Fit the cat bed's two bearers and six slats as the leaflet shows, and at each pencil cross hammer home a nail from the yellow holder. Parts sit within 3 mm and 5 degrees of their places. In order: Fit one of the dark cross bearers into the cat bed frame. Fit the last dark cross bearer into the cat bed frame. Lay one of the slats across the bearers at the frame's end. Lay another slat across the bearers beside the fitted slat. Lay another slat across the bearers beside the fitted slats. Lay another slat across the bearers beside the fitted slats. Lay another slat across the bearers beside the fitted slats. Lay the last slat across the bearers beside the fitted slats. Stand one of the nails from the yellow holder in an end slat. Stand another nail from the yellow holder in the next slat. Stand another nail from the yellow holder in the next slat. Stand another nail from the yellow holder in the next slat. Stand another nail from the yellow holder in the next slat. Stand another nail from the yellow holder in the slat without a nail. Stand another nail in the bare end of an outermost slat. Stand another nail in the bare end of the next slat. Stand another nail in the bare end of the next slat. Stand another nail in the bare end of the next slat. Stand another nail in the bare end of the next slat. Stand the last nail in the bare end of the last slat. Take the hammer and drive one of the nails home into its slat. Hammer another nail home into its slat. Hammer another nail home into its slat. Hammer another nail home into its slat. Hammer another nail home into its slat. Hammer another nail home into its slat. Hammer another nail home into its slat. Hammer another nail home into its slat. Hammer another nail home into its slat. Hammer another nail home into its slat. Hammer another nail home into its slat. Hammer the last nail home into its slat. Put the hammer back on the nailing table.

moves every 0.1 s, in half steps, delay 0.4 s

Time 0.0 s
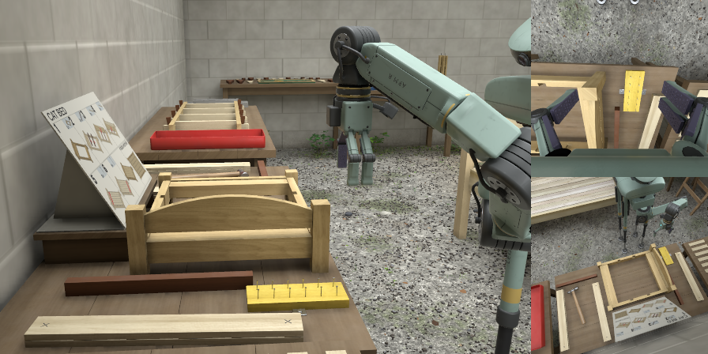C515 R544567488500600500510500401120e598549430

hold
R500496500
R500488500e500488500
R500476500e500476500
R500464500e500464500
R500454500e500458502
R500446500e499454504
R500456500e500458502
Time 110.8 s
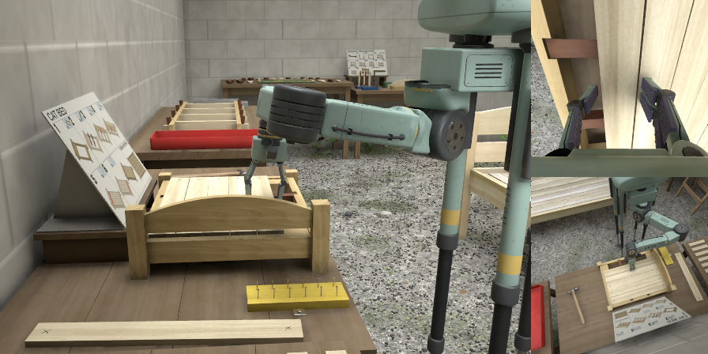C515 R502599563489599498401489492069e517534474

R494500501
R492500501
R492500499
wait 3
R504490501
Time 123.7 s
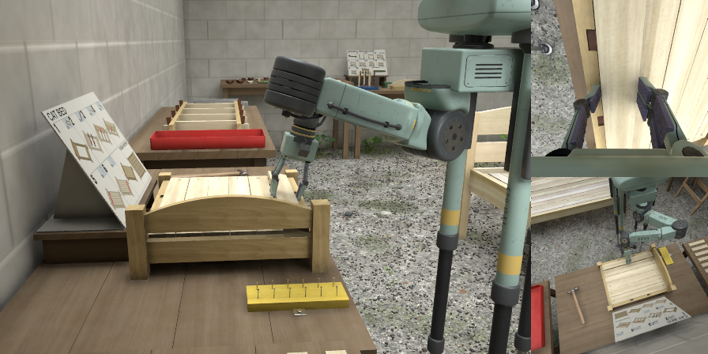C515 R517598567474596497404474493056e516523481

R496504499502500474500
R498504500501500482500
R500500500501500494500
hold
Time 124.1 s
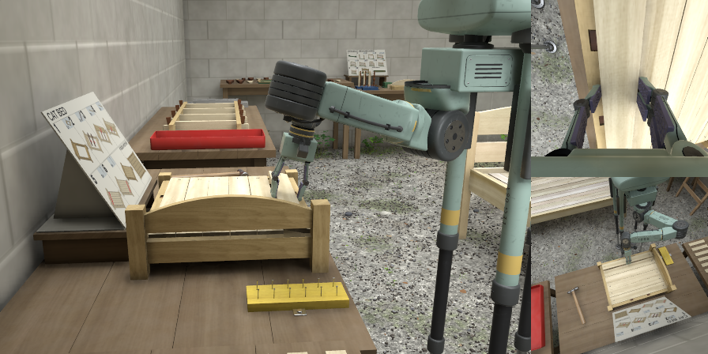C515 R517598566479598499403479493056e517525479

hold
R500500500500500500512
hold
hold
R500500500
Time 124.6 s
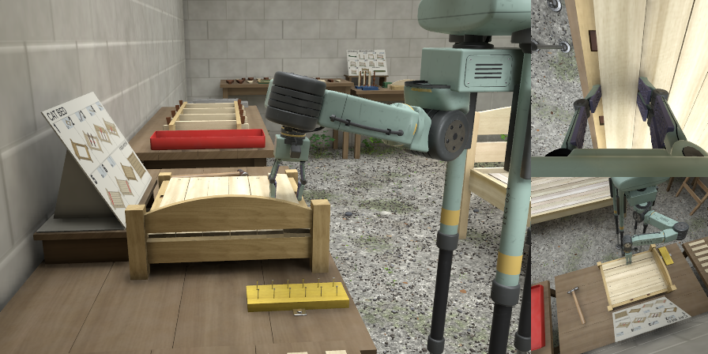C515 R516599566489599499401489493056e516529477

hold
hold
R500486500
R500472500
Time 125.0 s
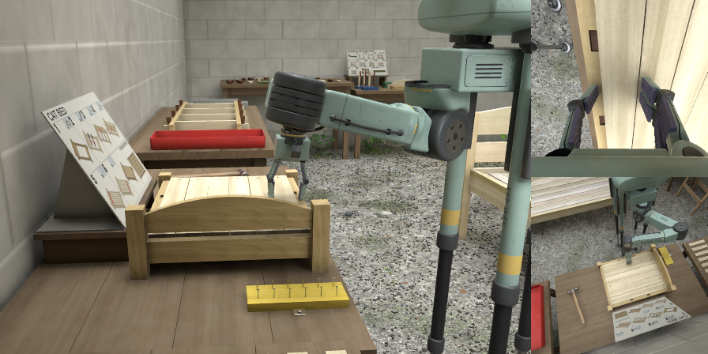C515 R516599566489599499401489493069e516529477

R500462500
R500466500e508476499
R498478500e504486499
R500492500e502494500
hold
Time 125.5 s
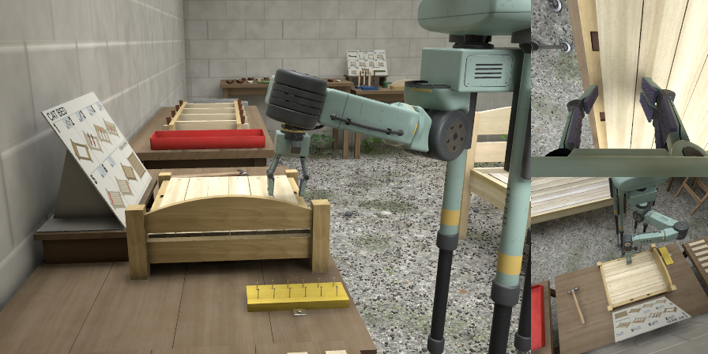C515 R516595566489599500401489493069e517528477

hold
hold
B500496500
B501490500
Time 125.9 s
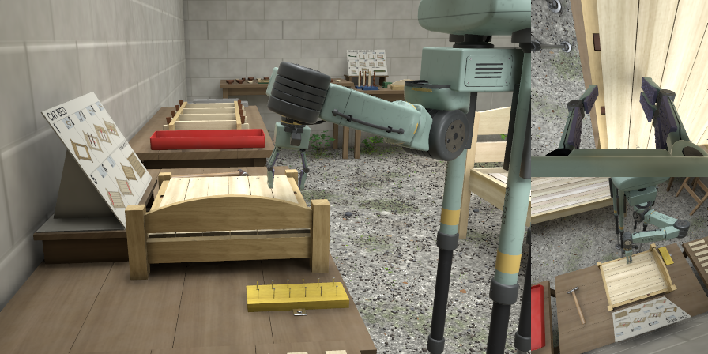C515 R516592566489599499401489493069e518525476

B502483500
B502477500
B503471499
B503466499
B504462499
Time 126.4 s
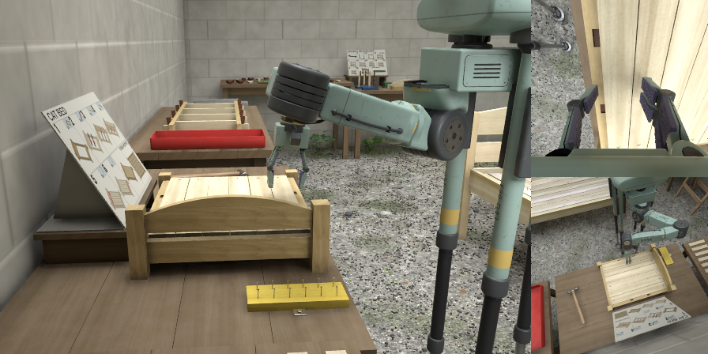C515 R516592569489599500401489493069e518525478

B504459500
B504458500
B504458500
B504458500
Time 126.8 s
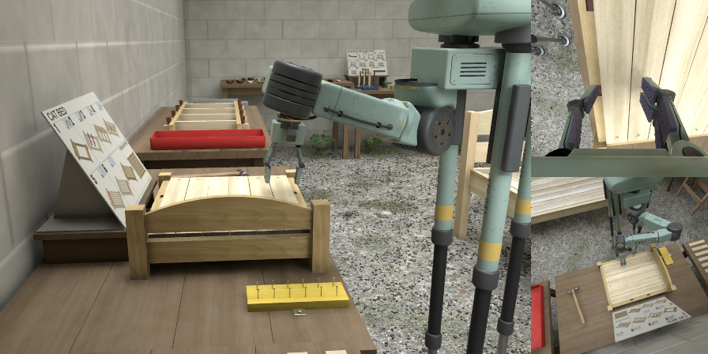C515 R514592581489599499401489493069e516525489

B504460499
B504463499
B503467500
B503472500
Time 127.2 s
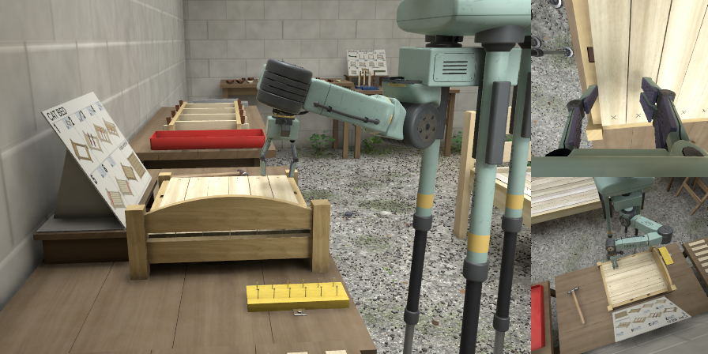C515 R511592598489599499401489493069e513525507

B502479500
B502485500
B501492500
hold
